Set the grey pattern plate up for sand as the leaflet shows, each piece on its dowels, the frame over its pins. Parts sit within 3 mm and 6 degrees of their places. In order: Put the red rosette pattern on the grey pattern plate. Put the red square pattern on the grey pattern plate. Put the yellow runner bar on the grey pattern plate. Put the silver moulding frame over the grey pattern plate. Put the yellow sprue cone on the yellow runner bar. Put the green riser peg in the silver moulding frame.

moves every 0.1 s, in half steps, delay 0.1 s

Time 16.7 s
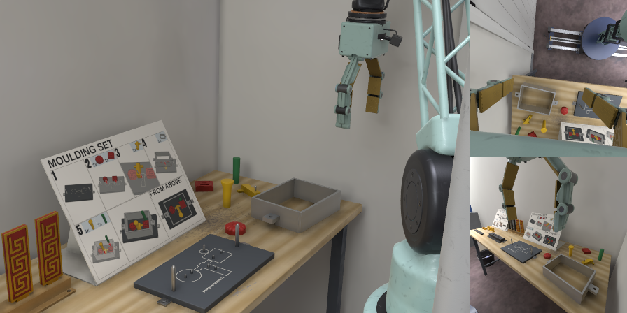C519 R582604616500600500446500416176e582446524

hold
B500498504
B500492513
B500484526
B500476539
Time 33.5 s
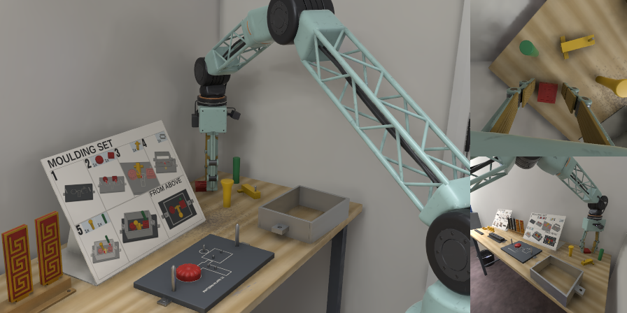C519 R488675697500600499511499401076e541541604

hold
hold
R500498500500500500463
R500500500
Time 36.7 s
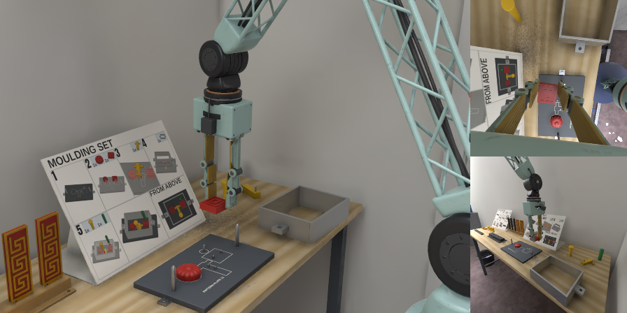C519 R499649596500600502581501441051e556480538

R507544424496488501500
R504558456
R500562482496498499500
R501554496
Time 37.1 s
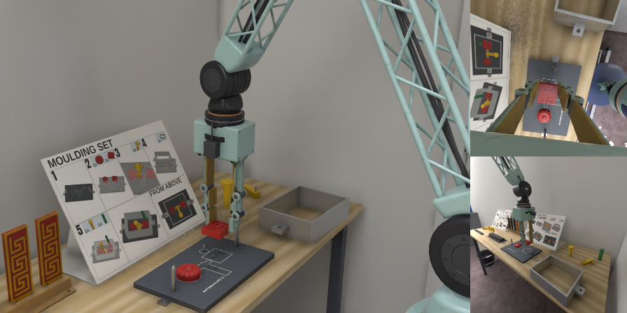C519 R500661583500600501585500448051e551481535

R500534500
R500518500
R500510500
hold
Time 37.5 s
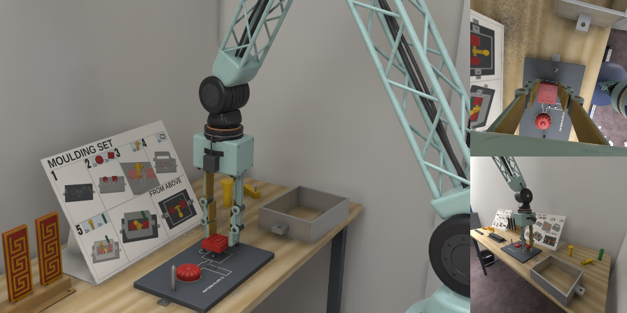C519 R500666583500600500585500448051e548483539

R500502500
hold
hold
hold
R500508500
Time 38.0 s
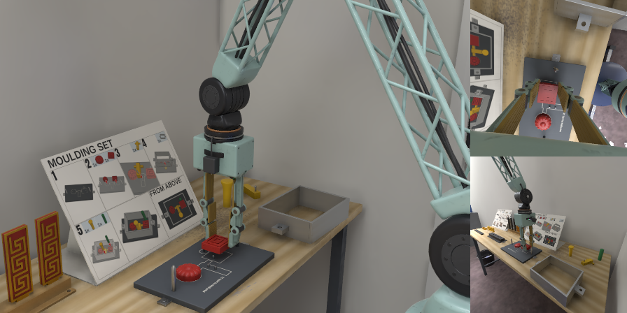C519 R500666583500600500585500448051e548483539

R500518500
R500522500
R500520500
R500516500
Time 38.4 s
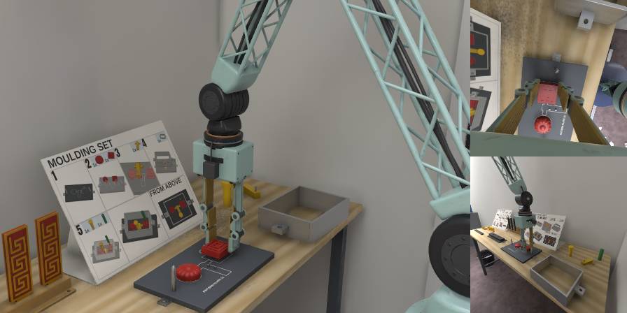C519 R500670583500600500585500448051e546485540

R500514500
R500508500
hold
hold
R500504500500498500510
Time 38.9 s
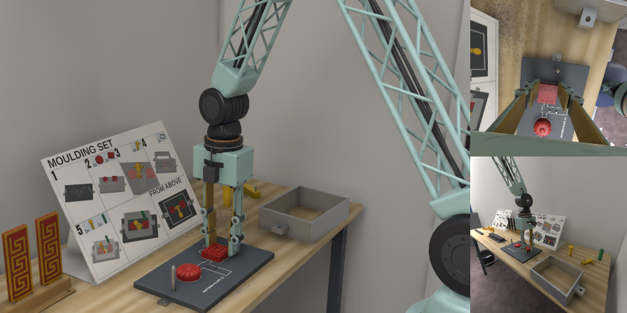C519 R500672583500600500585500448051e545486542

hold
hold
hold
R500500500
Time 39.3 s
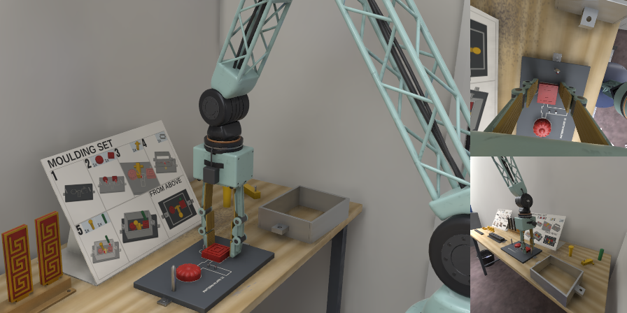C519 R500673583500600500586500448062e544487542

hold
R500492500
R500478500
R501452506500502500500
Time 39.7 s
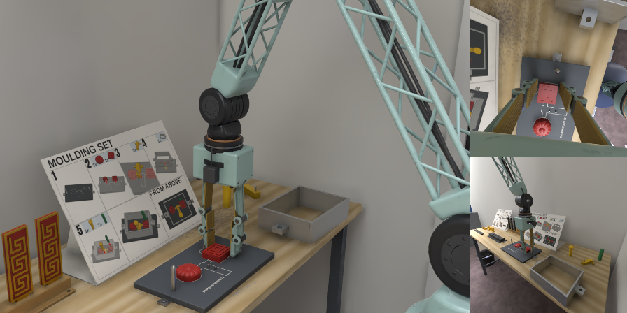C519 R500671583500600500586500448062e545486542

R504428519500504500500
R508422543500506500540
R513436575498510500540
R517458596498514500540
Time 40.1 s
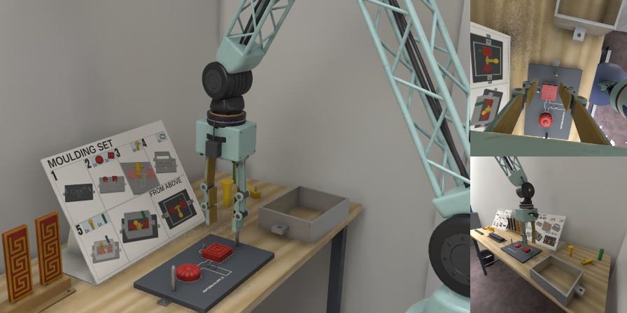C519 R501657589500600501584501445065e553480537

R520476607498518500534
R521488612500518498500
R520498616502516499500
R521500614504516499500
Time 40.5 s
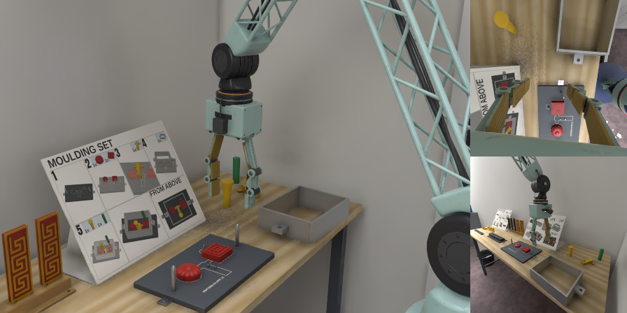C519 R505651612500600498576499436104e558483547

R521504614504516499500
R521504614504518499500
R521502612504518499500
R521502612504516499500
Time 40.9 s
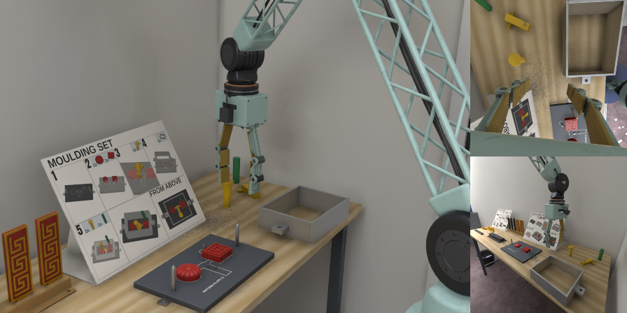C519 R510652636500600498568499426104e559490560

R521502614504516499500
R521506614504516499500
R521506614504516501500
R519512611504516501500
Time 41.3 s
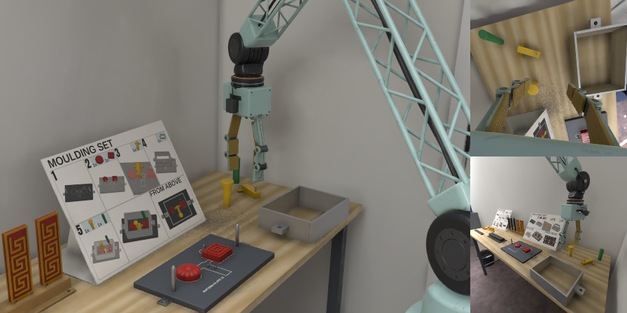C519 R515652663500600498557498418104e560501578

R520518609504516499500
R517530596506514499500
R515544577506510499500
R509548549
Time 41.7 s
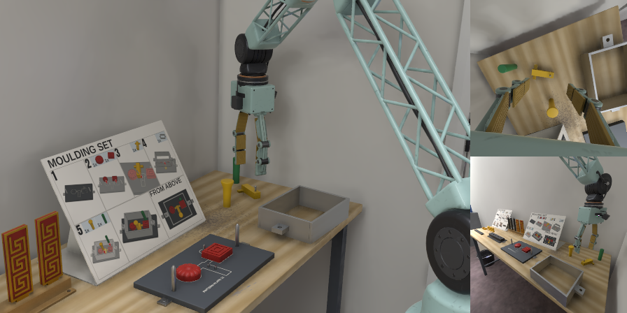C519 R518656681500600498549498413104e561511589

R503542523
R503526507
R500516502
R500510500
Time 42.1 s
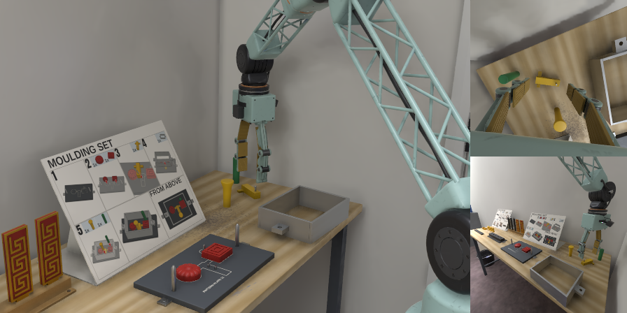C519 R519663686500600499549499413104e560517595

hold
R500502500
hold
hold
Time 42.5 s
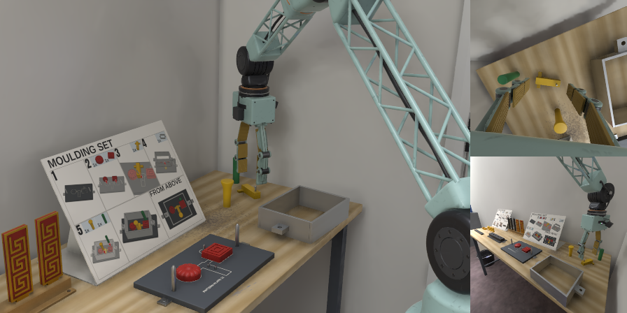C519 R519664686500600500549500413104e560517595

hold
R500512502
R500526502500502502500
R501542504
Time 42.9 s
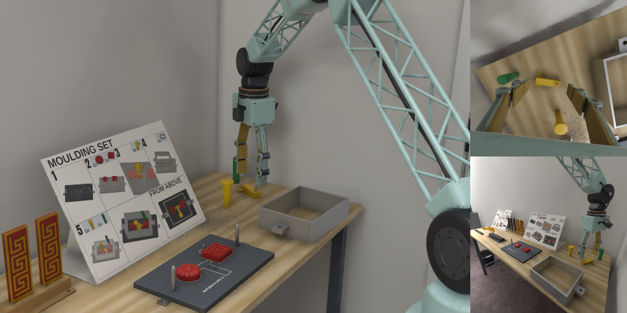C519 R519666686500600500549500413104e560517595

R501548502
R500542502
R500528500
R500512500
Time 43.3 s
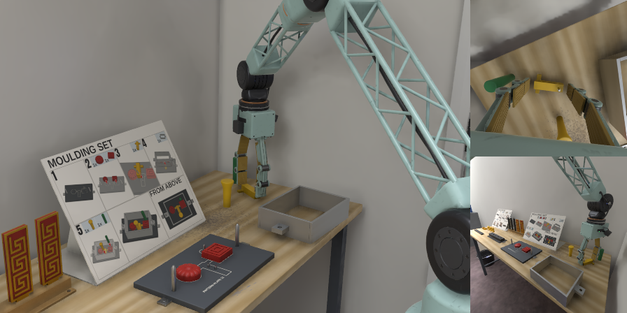C519 R519676687500600500548500412104e559523599

hold
hold
R500498500500500500463
hold
